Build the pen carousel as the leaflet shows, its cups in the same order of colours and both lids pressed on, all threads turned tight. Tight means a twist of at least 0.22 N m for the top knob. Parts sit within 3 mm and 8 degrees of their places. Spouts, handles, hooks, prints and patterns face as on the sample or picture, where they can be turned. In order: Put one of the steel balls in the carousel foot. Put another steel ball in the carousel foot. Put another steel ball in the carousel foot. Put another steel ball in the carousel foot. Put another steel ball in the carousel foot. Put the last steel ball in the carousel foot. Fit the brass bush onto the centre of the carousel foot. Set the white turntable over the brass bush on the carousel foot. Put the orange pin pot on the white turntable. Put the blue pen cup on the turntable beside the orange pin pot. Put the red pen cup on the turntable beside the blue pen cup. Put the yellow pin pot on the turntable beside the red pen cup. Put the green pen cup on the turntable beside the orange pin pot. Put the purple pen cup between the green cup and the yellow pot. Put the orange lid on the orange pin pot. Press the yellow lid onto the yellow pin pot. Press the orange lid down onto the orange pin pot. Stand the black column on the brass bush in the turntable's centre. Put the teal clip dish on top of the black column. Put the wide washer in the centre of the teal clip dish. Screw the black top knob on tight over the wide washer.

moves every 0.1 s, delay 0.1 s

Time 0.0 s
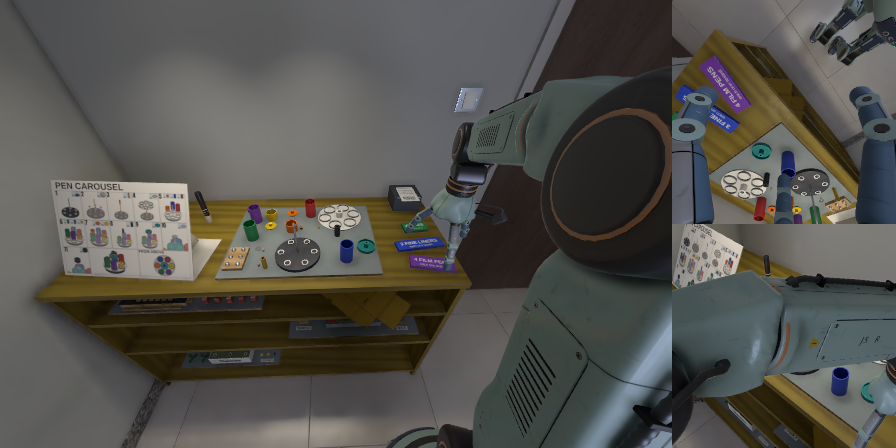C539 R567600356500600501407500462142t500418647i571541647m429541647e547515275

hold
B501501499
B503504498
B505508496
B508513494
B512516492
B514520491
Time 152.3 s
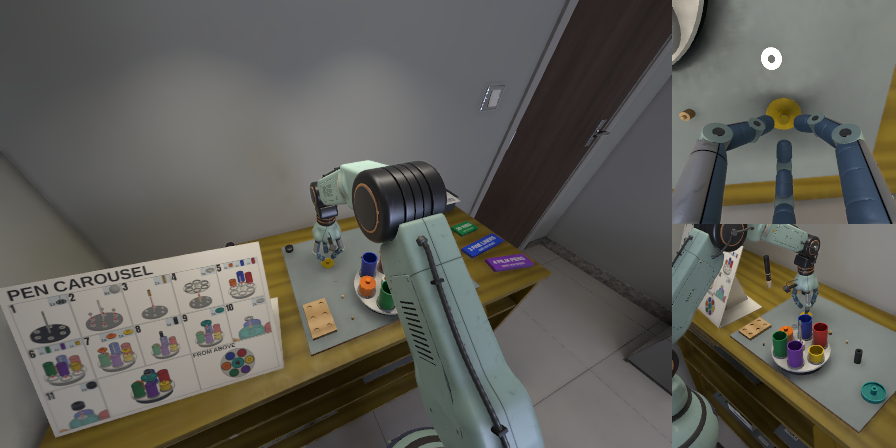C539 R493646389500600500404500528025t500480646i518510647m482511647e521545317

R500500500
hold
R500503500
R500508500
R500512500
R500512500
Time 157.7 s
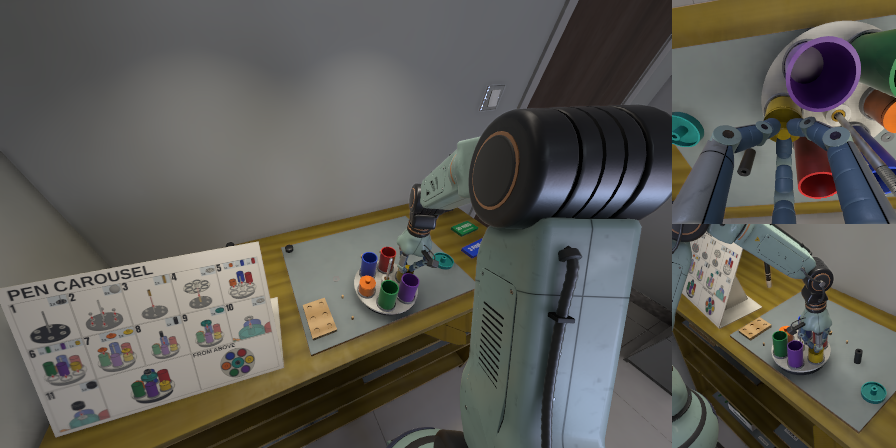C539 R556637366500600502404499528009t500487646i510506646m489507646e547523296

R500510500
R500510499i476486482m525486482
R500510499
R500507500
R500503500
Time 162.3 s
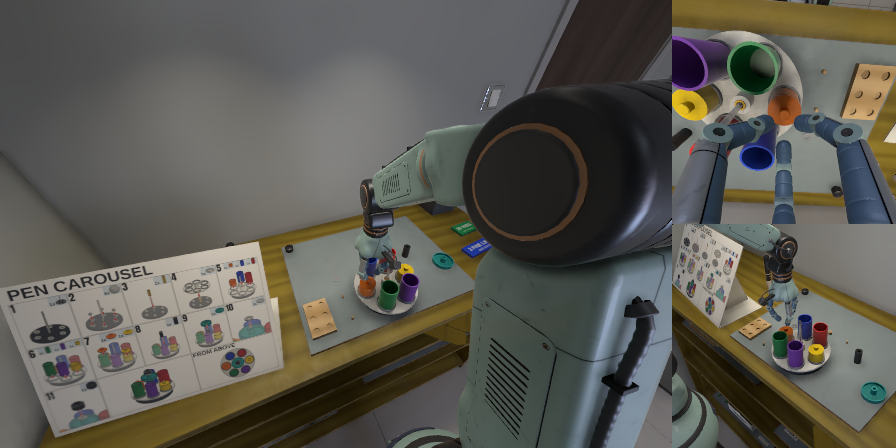C539 R524627354500600501400500509026t500479647i518511646m482510646e539518282

hold
hold
hold
R500504500
R501509500500499501500
R501512500
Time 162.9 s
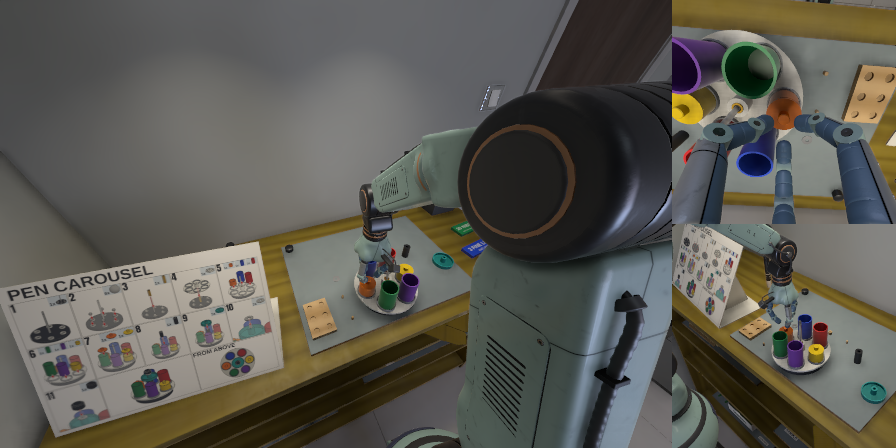C539 R524630354500600501400500508026t500479647i518511646m482510646e538519284

R500512500
R500511500
R500508500
R500505500
hold
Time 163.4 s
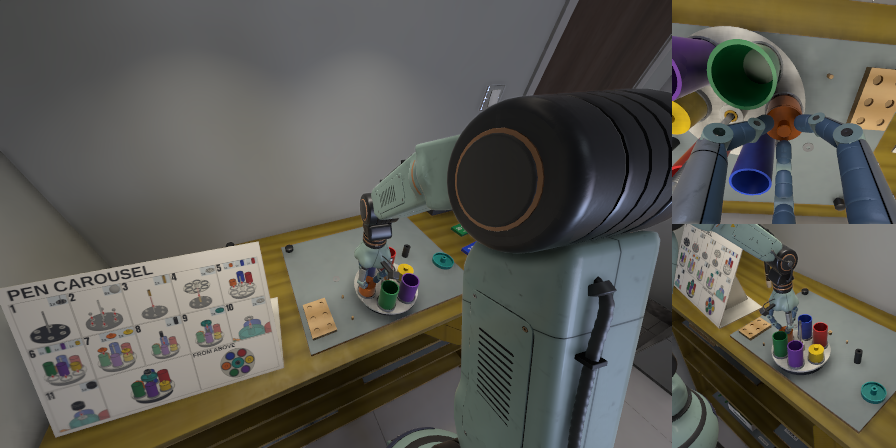C539 R524635354499600501400499507026t500479647i518511646m482510646e538520287

hold
hold
Rt500505500i496498500m504498500
hold
Rt500505500i496498500m504498500
Rt500505500i496498500m504498500
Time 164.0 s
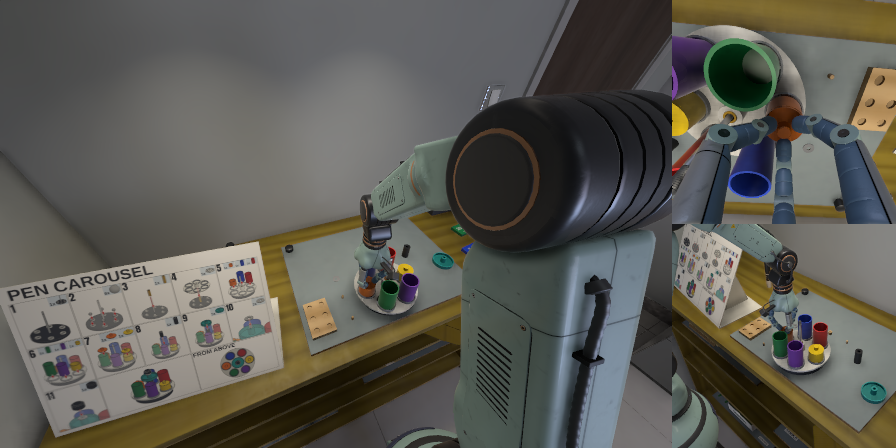C539 R524636354499600501400499507019t500483647i515509646m485509646e538520287

Rt500505500i496498500m504498500
Rt500505500i496498500m504498500
Rt500504497i495497497m505497497
Rt500512493i485491491m515491491
Rt500519488i477486483m523486483
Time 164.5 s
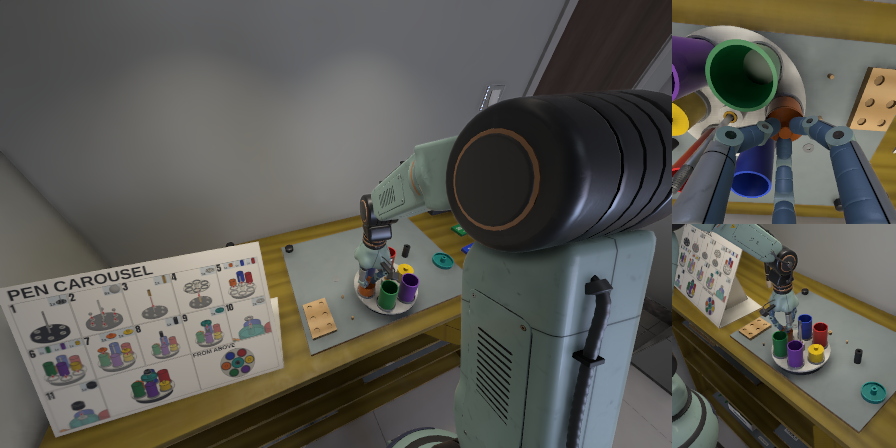C539 R524636354499600501400499507012t500487647i512508647m487507647e538520287

Rt500520488i475485482m525486482
hold
R500499500
R500498500i476486483
R500496500
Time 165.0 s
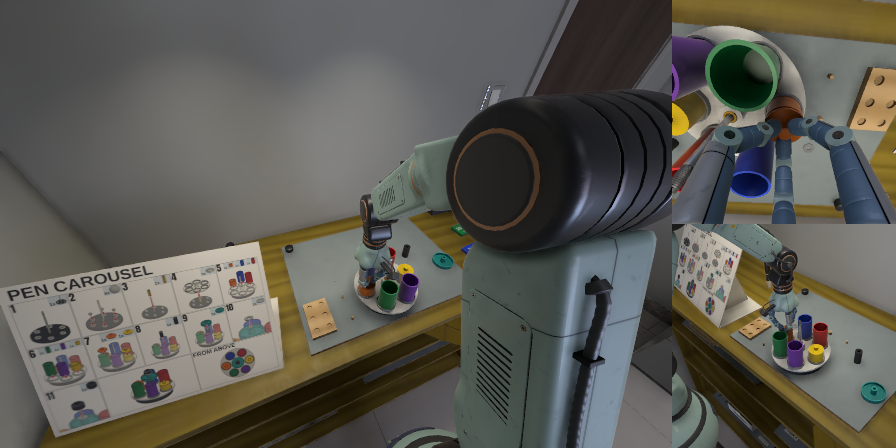C539 R524636354499600501400499507010t500489646i511507646m488506646e538520287

R500495500
R500494500
R500494500
R500495500
R500497500
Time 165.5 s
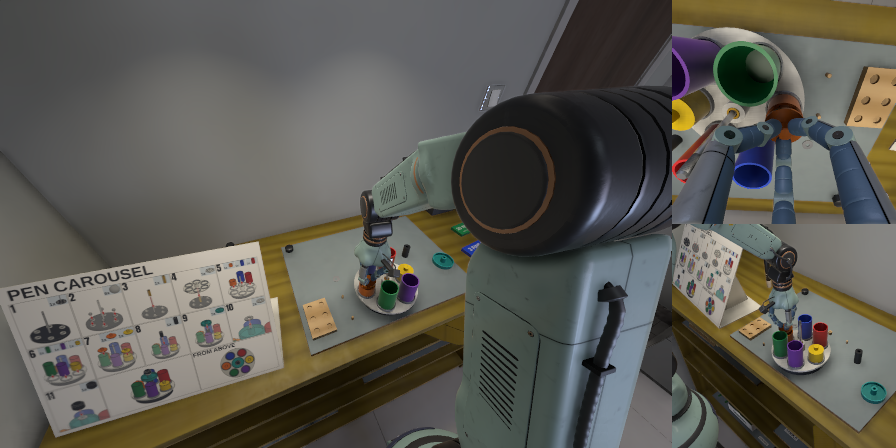C539 R524633354499600501400499507010t500489646i511507646m488506646e538519285

hold
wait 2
R500502500
R501505500
R501507499501500500500
R500507499
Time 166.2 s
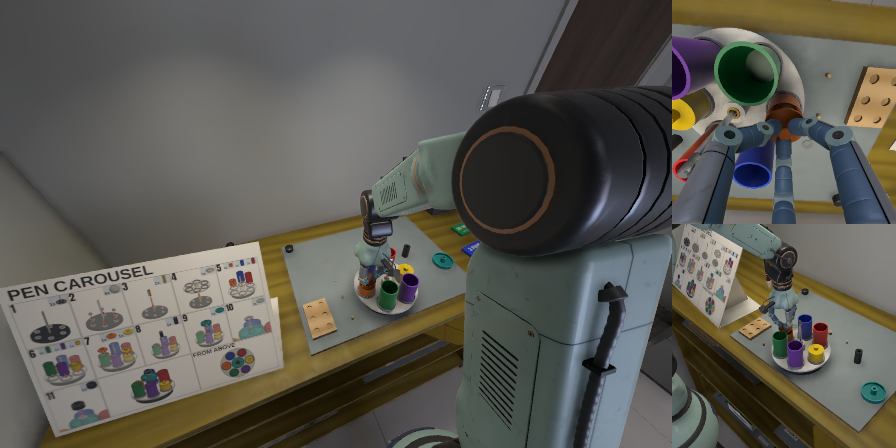C539 R524633354499600501400499507010t500489646i511507646m488506646e538519286

R500506500
R500506500
R500506500m525488482
R500507500
R500508500
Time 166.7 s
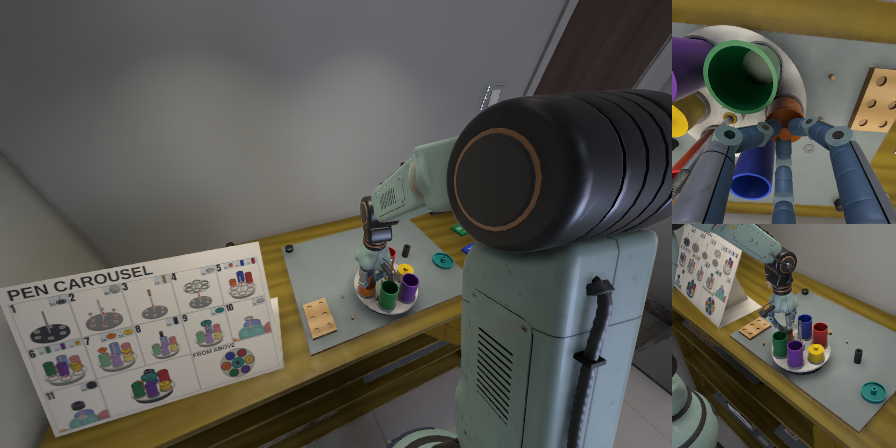C539 R524637354499600502400499507009t500489646i511507646m488506645e538520287

R500509500
R500511500
R500512499m524486483
R500512499
hold
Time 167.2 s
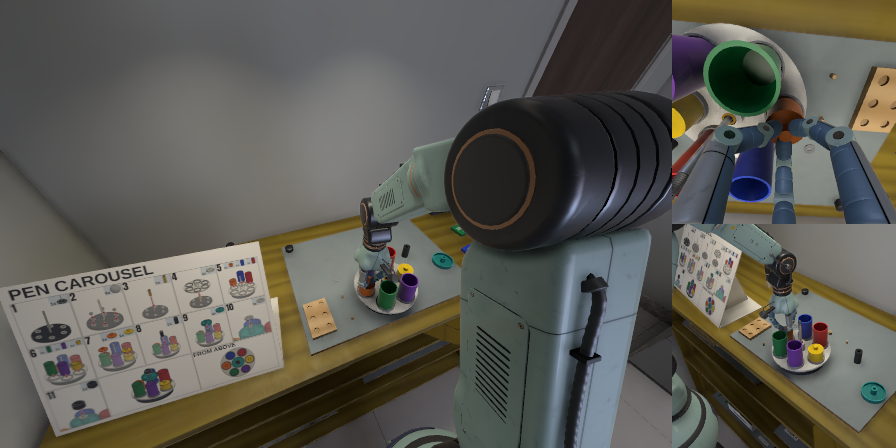C539 R524637354499600503400499507009t500490645i511508645m488507645e537520288

R500508500
R500505499
R500502499
R500499500
R500498500
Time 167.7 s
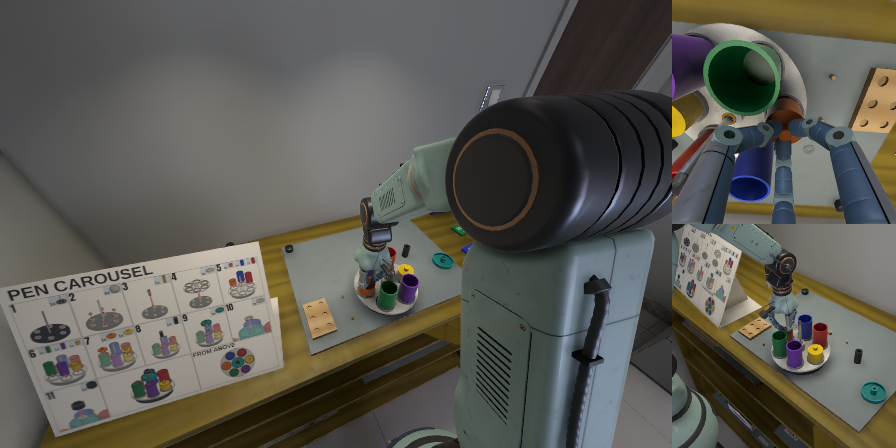C539 R524637354499600502400499507009t500489645i511507645m488506645e538520287

R500497500
R500496500
R500496500
R500497500
hold
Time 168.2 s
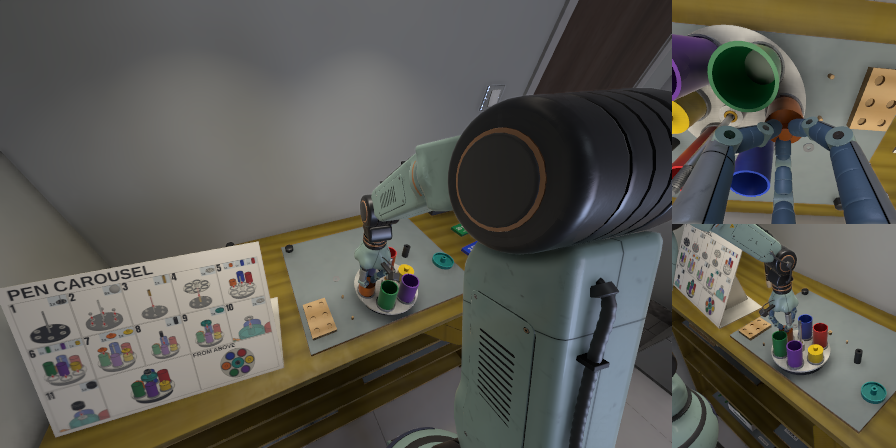C539 R524635354499600502400499507009t500489645i511508645m488506645e538519286

hold
hold
R500504500
R501507500
R501506499
hold
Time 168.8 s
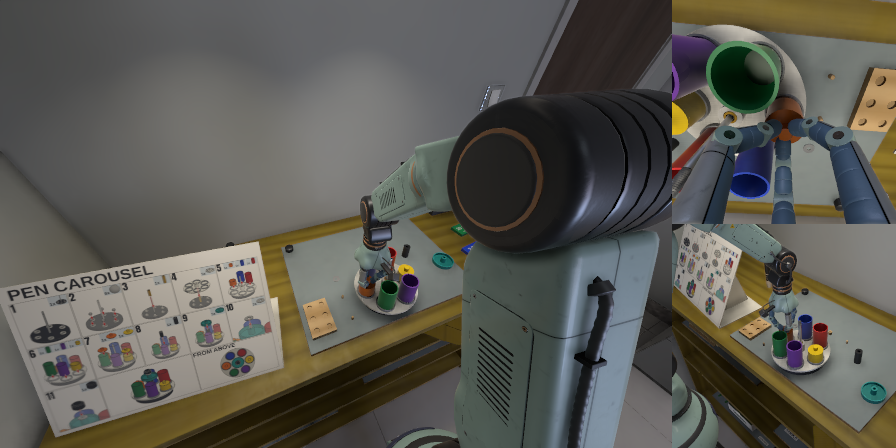C539 R524637354499600502400499507009t500489645i511508645m488506645e538520287

R500500499
R500499499
hold
hold
hold
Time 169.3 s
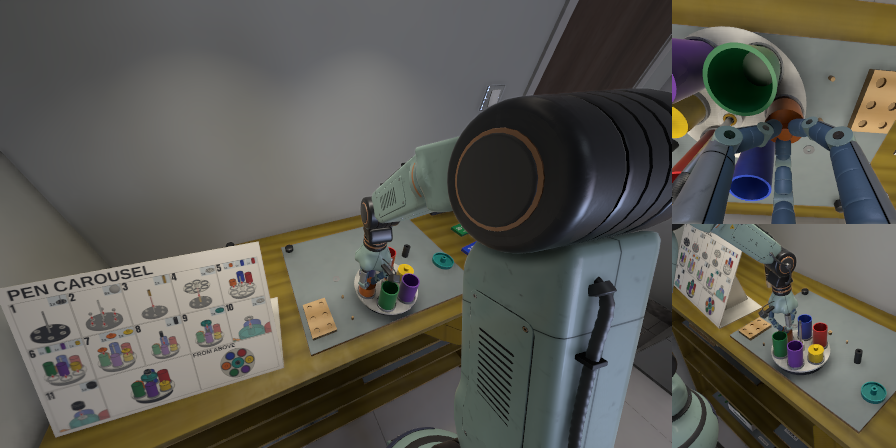C539 R524637353499600502400499507009t500489645i511508645m488506645e538520287

Rt500510495i488492493m513493493
Rt500500501i499500500m501500500
Rt500498500i502501500m498501500
Rt500496499i503502499m497502499
Rt500489500i508504500m492505500
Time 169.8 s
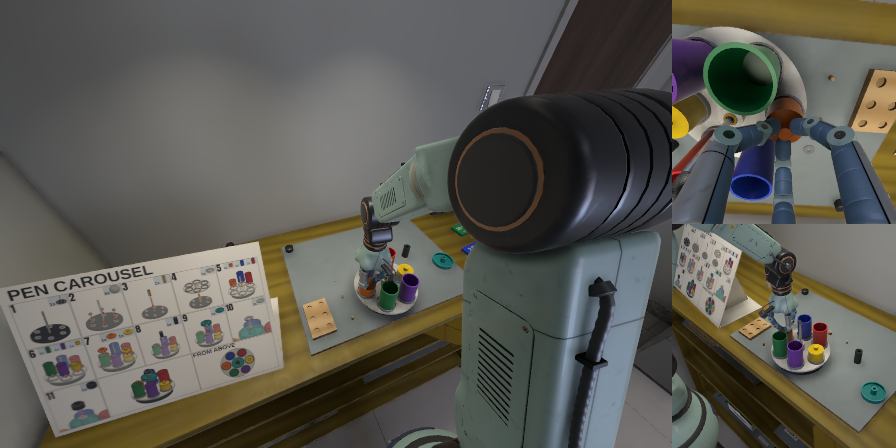C539 R524637353499600502400499507014t500487646i513509646m485507646e538520287

Rt500489500i509504500m491506500
Rt500492501i507503501m495504501
hold
R500496500
R500488500
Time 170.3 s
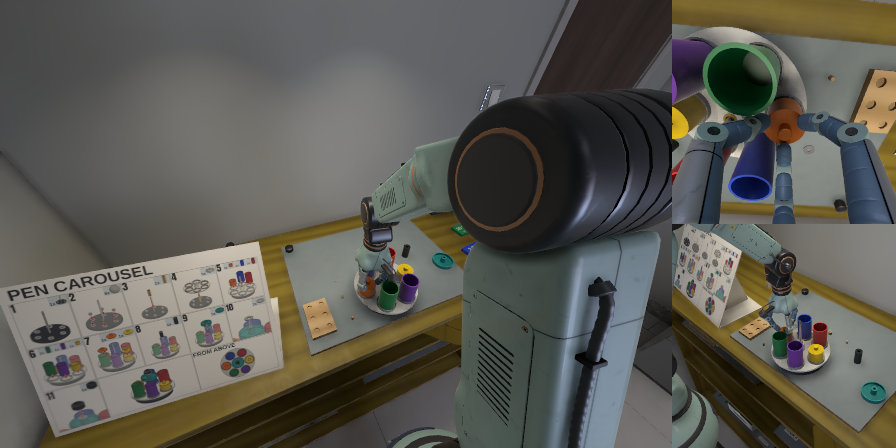C539 R524636353499600502400499507034t500475647i521513646m478513646e538519286

R501475501
R501461501
R505454506
R512457514499501499500
R520468523
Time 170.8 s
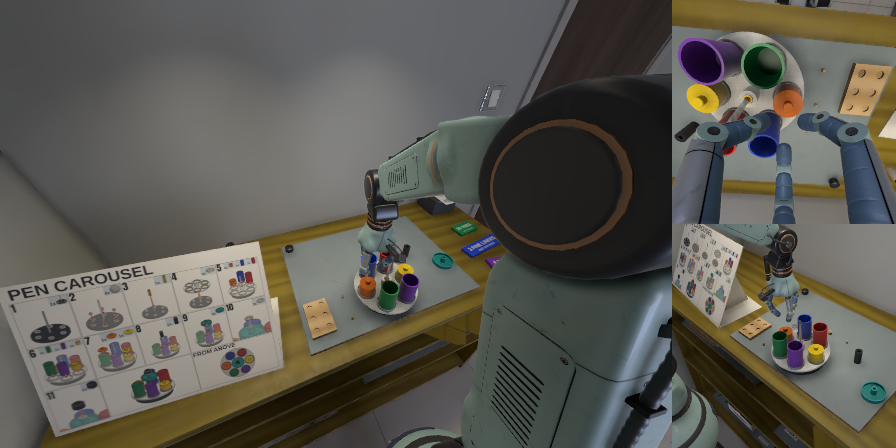C539 R526618355499600502400499508034t500475647i521513646m478513646e540517279

R527483531500501500500
R532496536500502500500
R533506537
R533513537500502500500
R532518535
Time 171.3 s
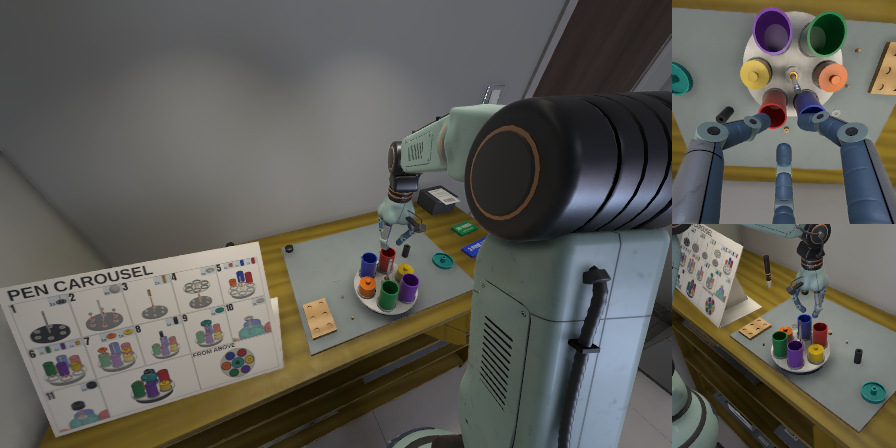C539 R542613373499600501401499510034t500475647i522513646m478513646e542520289

R531521534500501499500
R529523532500501499500
R528526532501502500500
R527529531
R526531528501501499500
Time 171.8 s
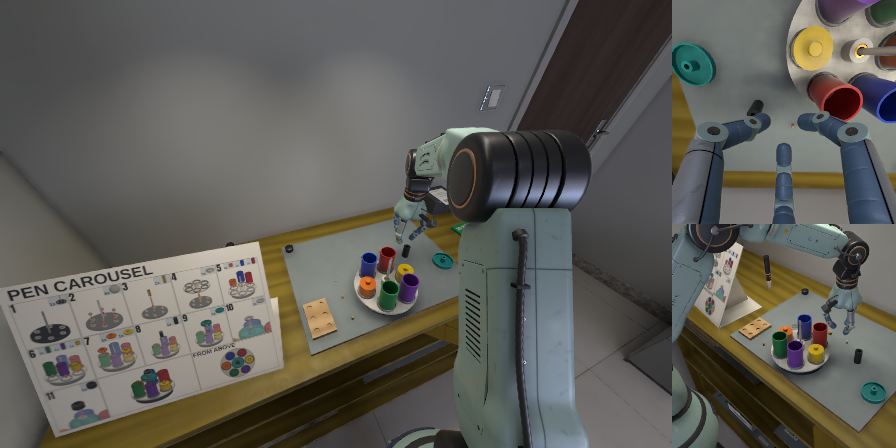C539 R558625390499600500401499513034t500475647i522513646m478513646e548532308

R522531524500501499500
R516527517
R509521510501501500500
R503512504
hold
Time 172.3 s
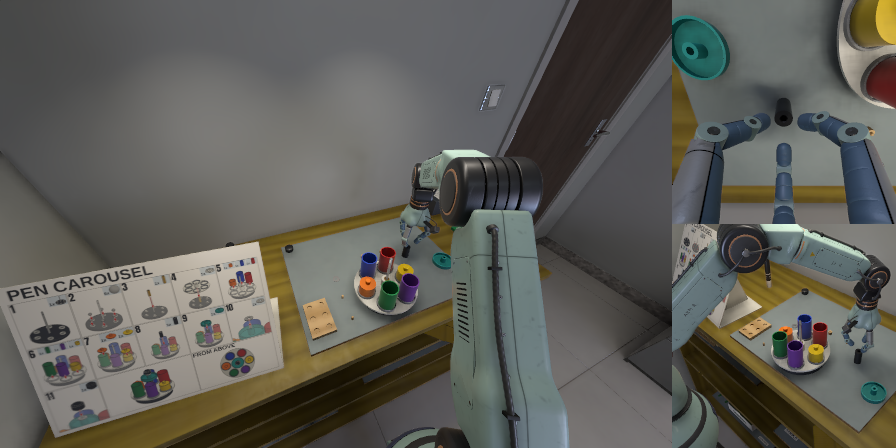C539 R567639400500600500401500515034t500475647i522513646m478513646e554544320

hold
R500500500
hold
R500503500
R500507499
R500511499
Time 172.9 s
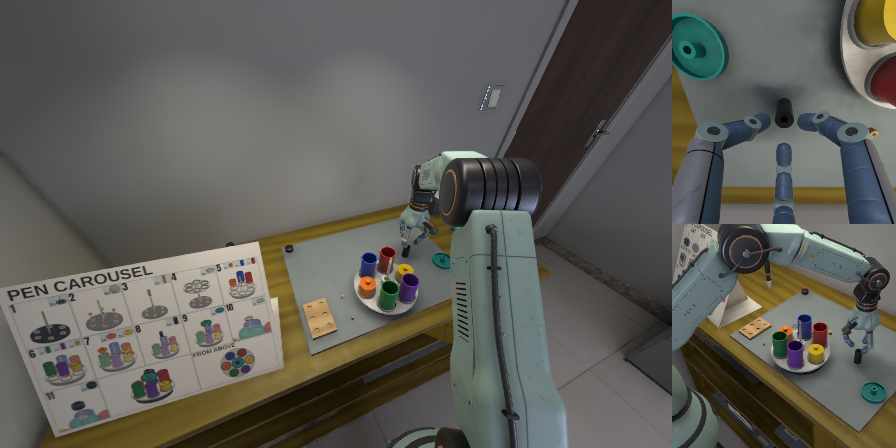C539 R567641400500600501401500515034t500475647i522513646m478513646e554545321

R500512500
R500512500
R500510500
R500507500
hold
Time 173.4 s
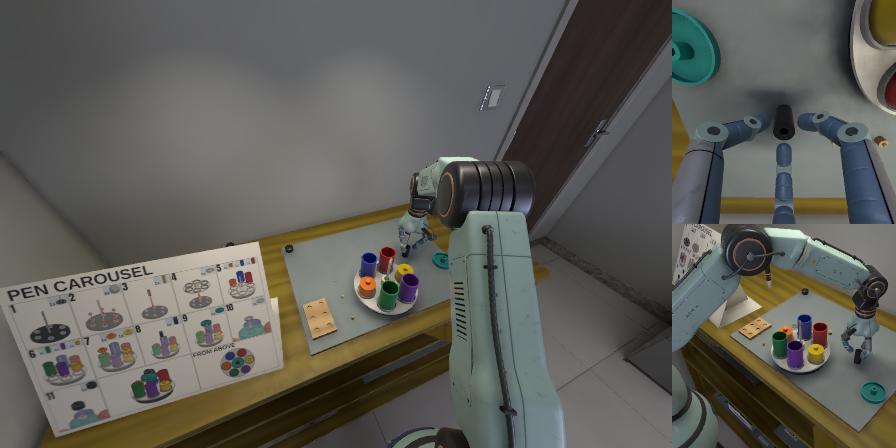C539 R567646400500600501401500515034t500475647i522513646m478513646e554546323

R500501500
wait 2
Rt500505500i497498500m504498500
hold
Rt500505500i497498500m504498500
Rt500505500i496498500m504498500
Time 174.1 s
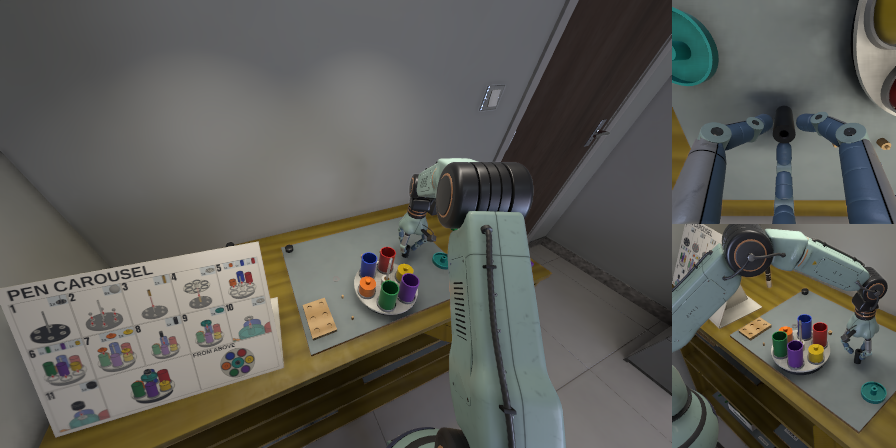C539 R567647400500600501401500515027t500479647i519511646m481511646e554547323

Rt500505500i496498500m504498500
Rt500505500i496498500m504498500
Rt500502499i498498499m502498499
Rt500505497i493495496m507495496
Rt500509495i488492493m512492493
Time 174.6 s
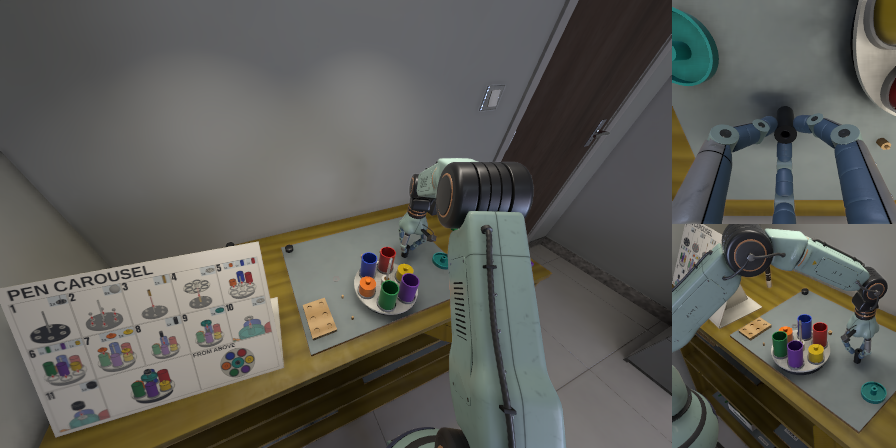C539 R567647400500600501401500515021t500483647i517510647m484510647e554547323

Rt500511495i487493493m513492493
R500495500
R500487499m512493494
R498476496
R494464492
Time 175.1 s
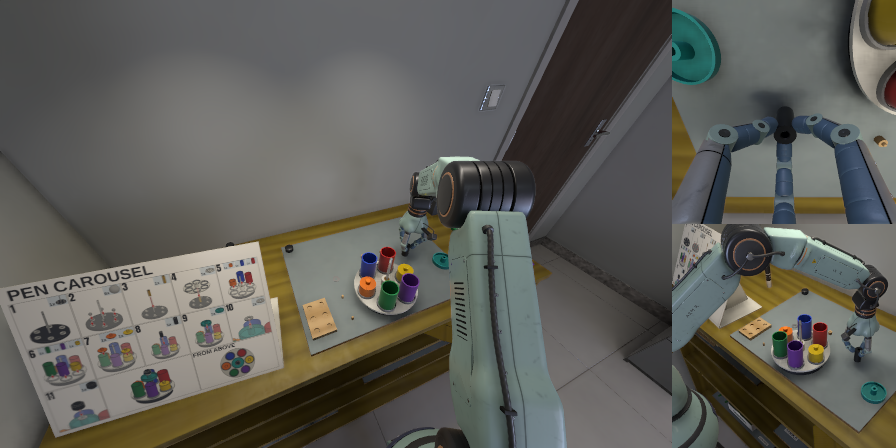C539 R567645400500600501401500515019t500484646i516509646m485509646e554545322

R490457486
R486457480
R484461476
R481463472
R479467470
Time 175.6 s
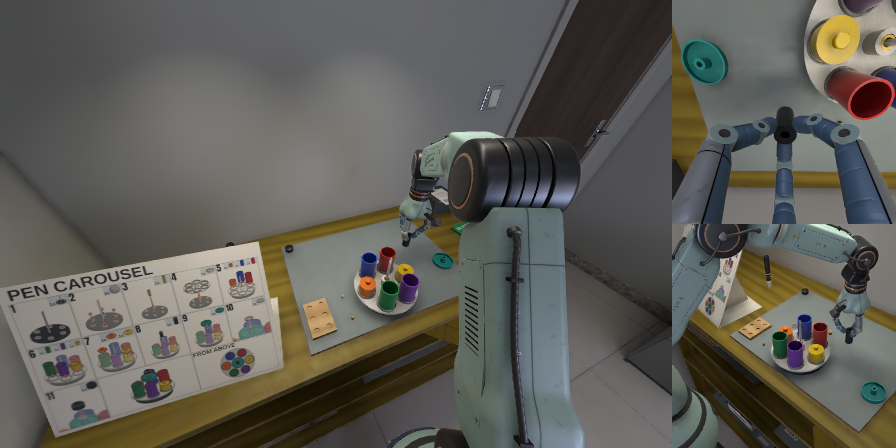C539 R561624391500600501401500515019t500484646i516509646m485509646e550533309

R478471467
R477474465
R476476464500500500500
R476480464
R477485465
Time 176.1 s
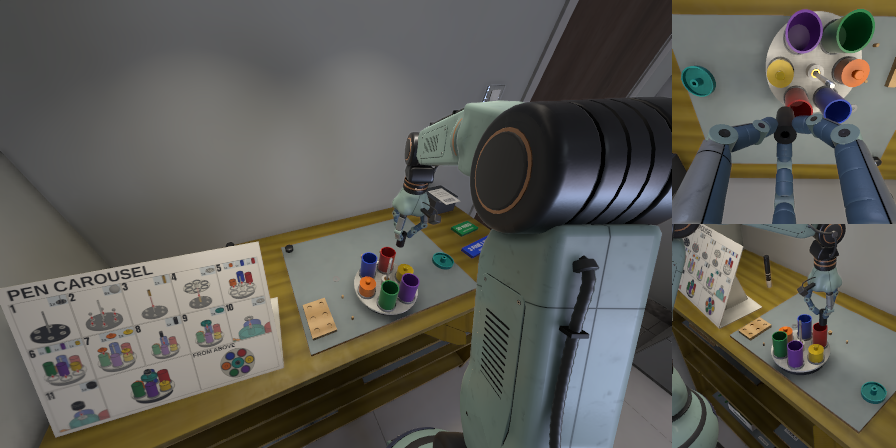C539 R549608373500600502401500515019t500484646i516509646m485509646e545520289

R481492472
R488500482
R494504491
hold
hold
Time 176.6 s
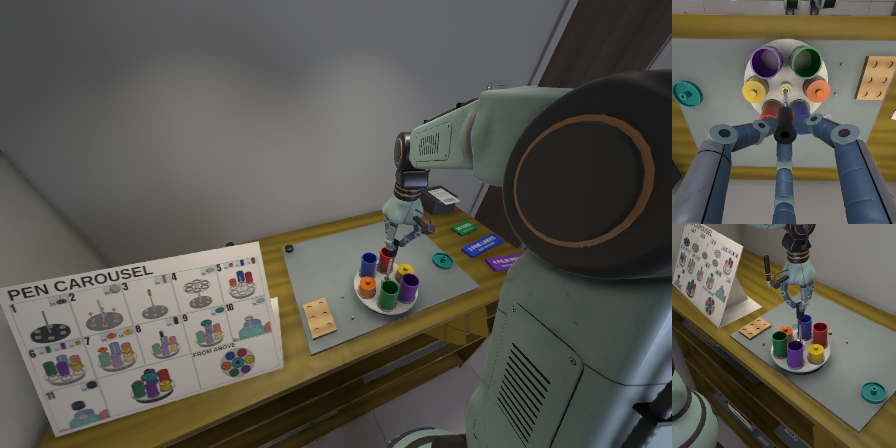C539 R540605360500600502401500515019t500484646i516509646m485509646e543516277

R500500500
hold
R500502500
R500505500499500499500i487494494m511492494
R501508500
R500510500
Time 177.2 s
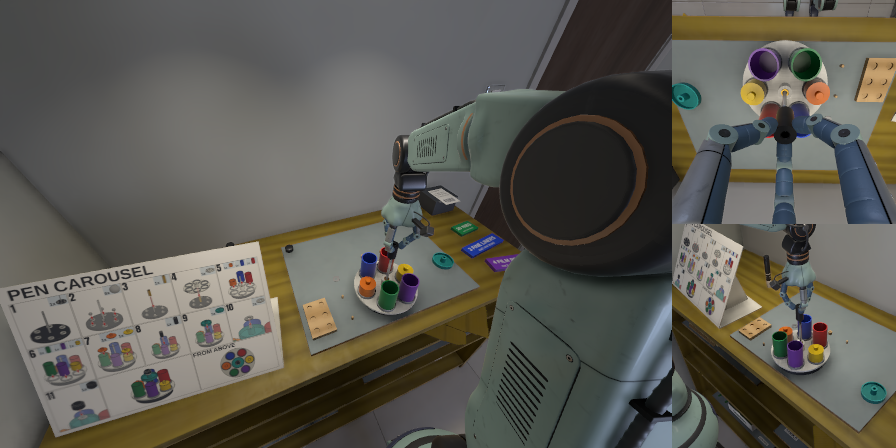C539 R540607360501600501401501515019t500484646i516509646m485509646e543516278

R500513500
R500518500
R500523500
R500527500
R500527500
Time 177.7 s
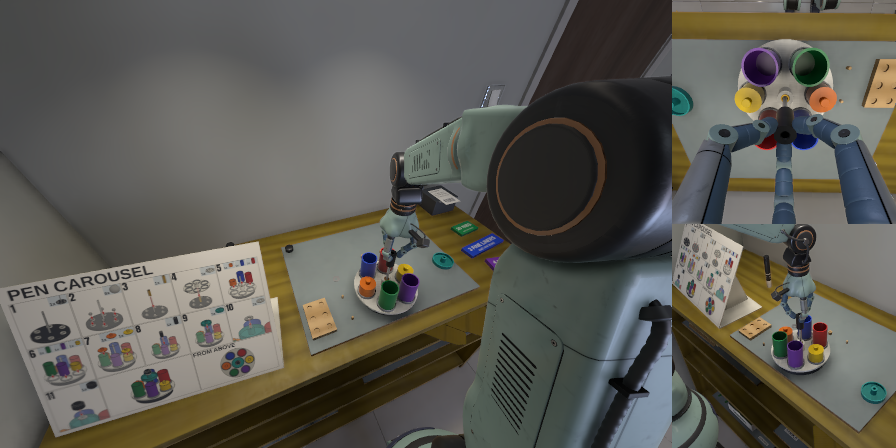C539 R540616360501600500401501515019t500484646i516510646m485509646e542517281

R500525500
R500522500
R500519500
R500515500
R500512500
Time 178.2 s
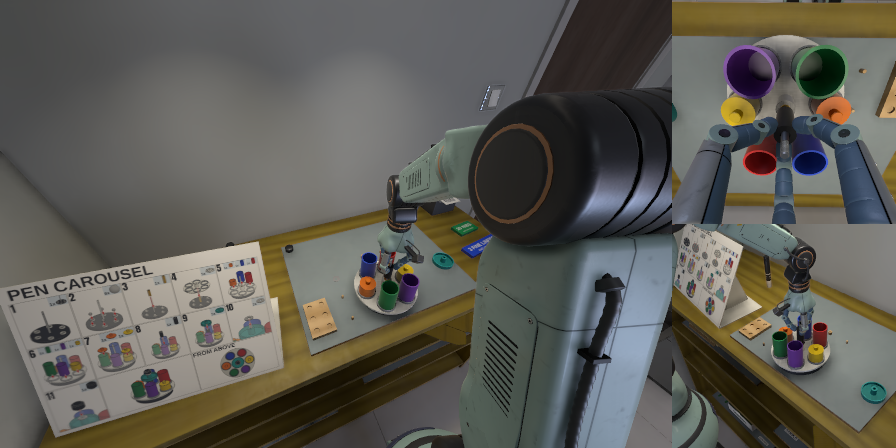C539 R540629360501600500401501515019t500484646i516510646m485509646e542519287

R500508500
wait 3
Rt500508497i491495496m509494496
Rt500503499i497498499m503498499
Rt500499500i501501500m499500500
Rt500497500i503502500m497501500
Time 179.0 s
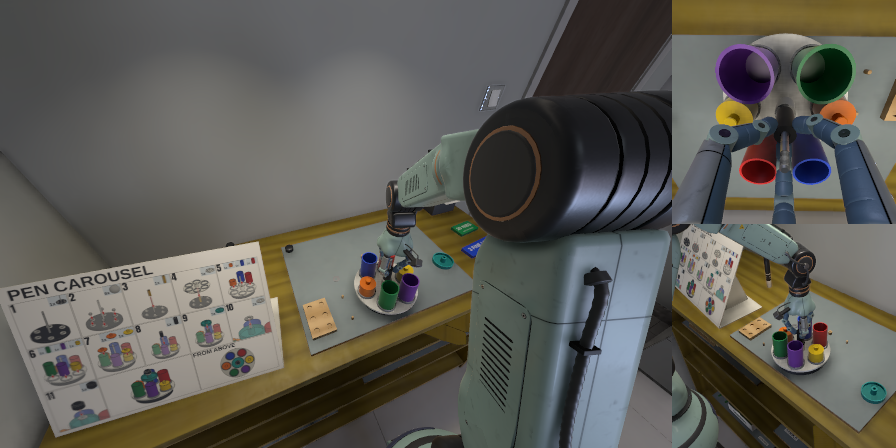C539 R540631360501600501401501515020t500484647i516510646m484509646e542520289

Rt500495500i504502500m496502500
Rt500492500i505503500m494503500
Rt500494500i503501500m497502500
Rt500497500
R500499500
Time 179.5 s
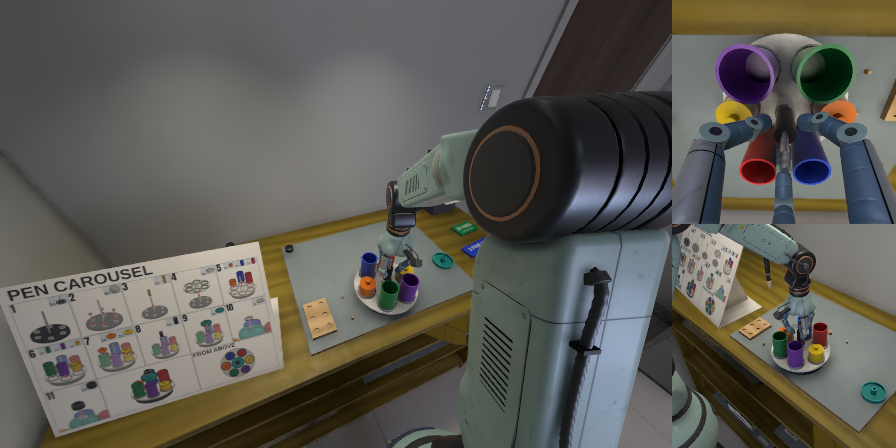C539 R540631360501600501401501515033t500475647i521513646m479512646e542520289

R500491500
R500481500
R500466500
R502456502
R514461507
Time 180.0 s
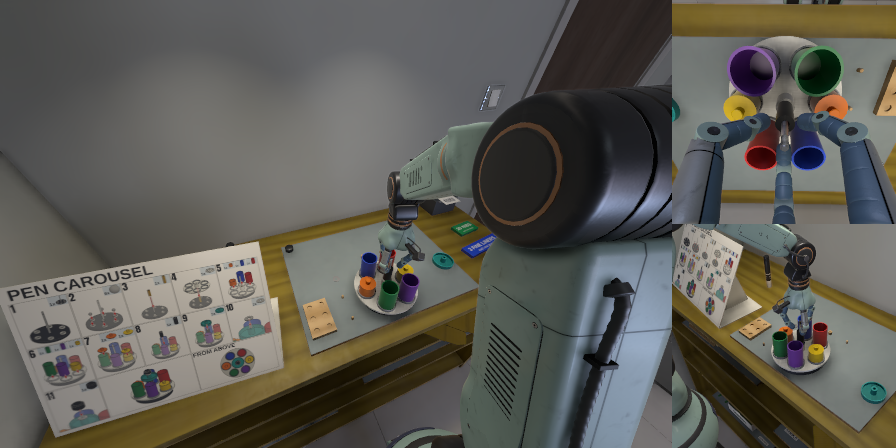C539 R540623360501600501401501515034t500475647i522512646m479512646e542518284

R527474514
R537494520
R542510523
R543519523500500500500
R542523522
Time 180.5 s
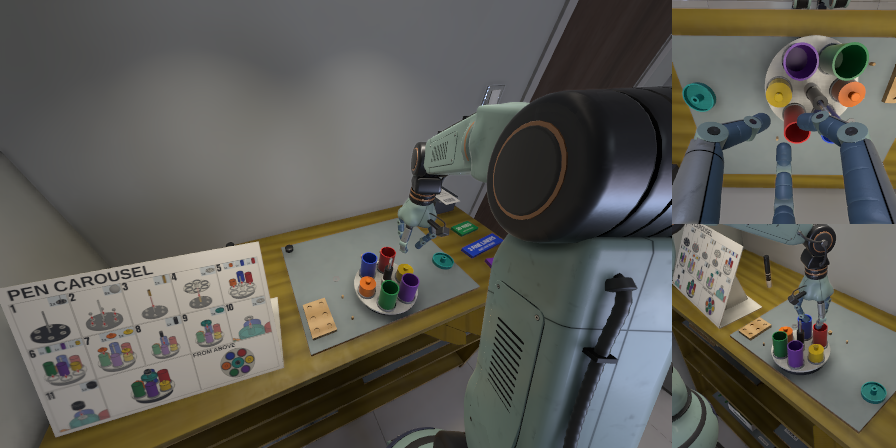C539 R555613368500600500401500515034t500475647i522512646m479512646e546520288

R541525522
R540526521
R540527521
R540528521
R539529521
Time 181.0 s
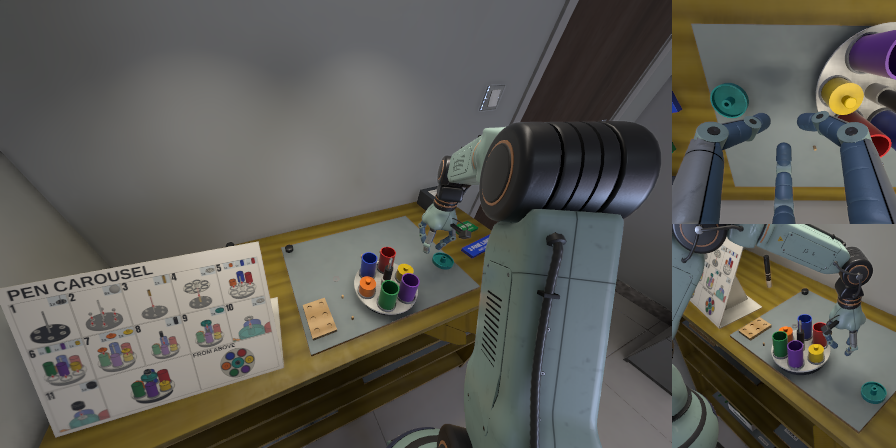C539 R577626380500600500401500515034t500475647i522512646m479512646e556529304

R538529520501500500500
R535529518
R530528516
R520522511
R511514506
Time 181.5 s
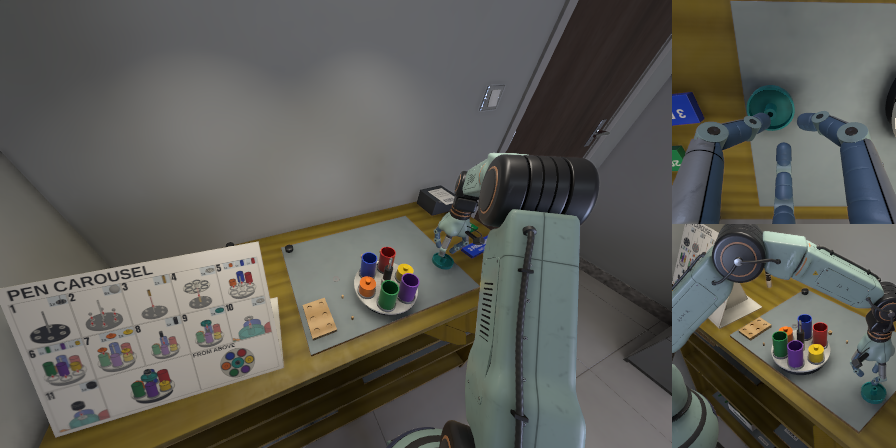C539 R598643391500600500401500515034t500475647i522512646m479512646e568545319

R504507502
hold
R500500500
hold
R500501500t500501500
R499505500t500504499i496498499m504498499
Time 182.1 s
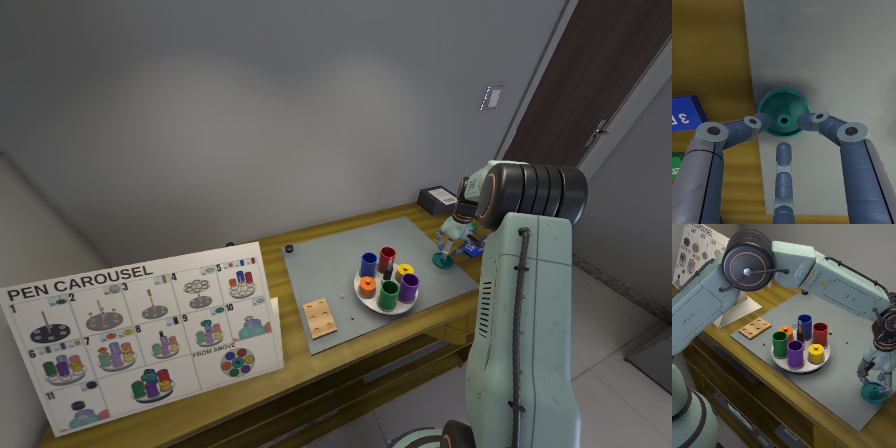C539 R600646392500600501401500515034t500475647i522512646m479512646e569546320

R499509500t500502500i498499500m502499500
R500511500t500504499i496498499m504498499
R500512500t500499500i501501500m499501500
R500511500t500500501i501500501m499500501
R500508500t500499501
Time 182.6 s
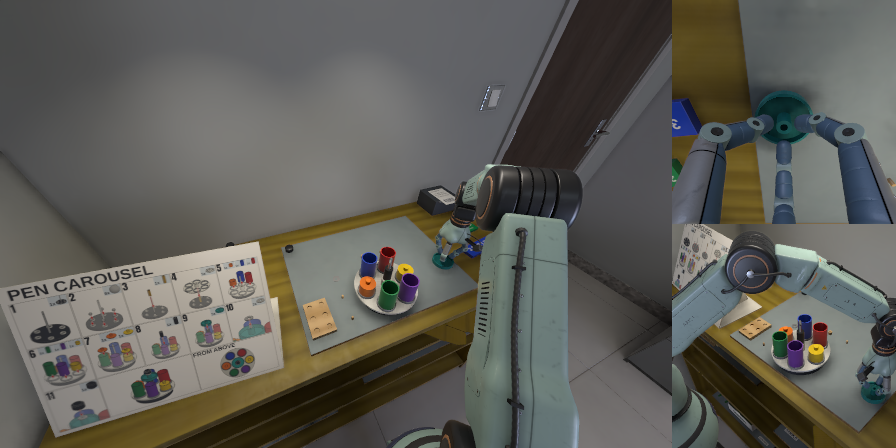C539 R600651392500600501401500515028t500478646i519511646m481511646e570548321

R500504500i500500501
R500502500
hold
hold
Rt500506500i495497500m505498500
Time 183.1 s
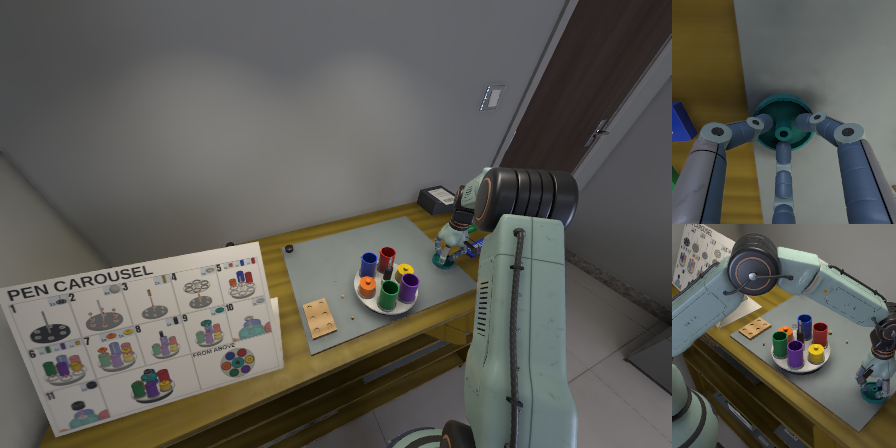C539 R600653392500600501401500515029t500477647i520511647m480511647e570549322

hold
Rt500506500i495497500m505497500
Rt500506500i495497500m505497500
Rt500506500i495497500m505497500
Rt500502499i498499499m502499499
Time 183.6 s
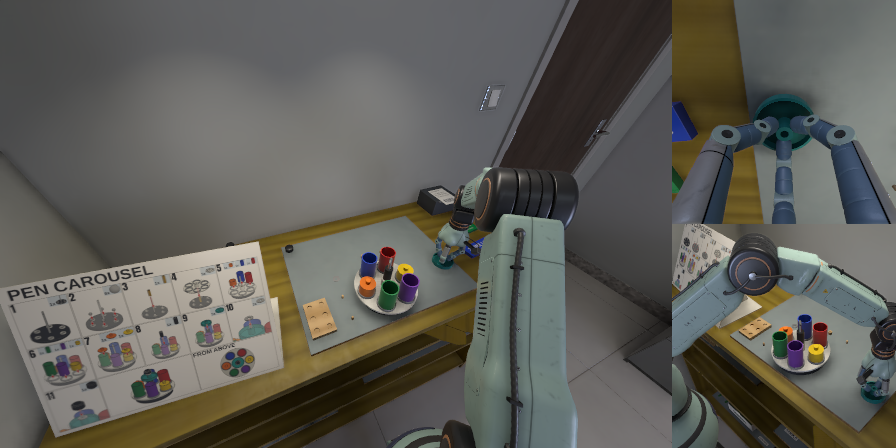C539 R600653392500600501401500515015t500485647i514508647m486508647e570549322

Rt500505497i493496496m507496496
Rt500509495i488493493m512493493
R500498500t500511494i485492491m514492491
R499491500m514492492
R497481499
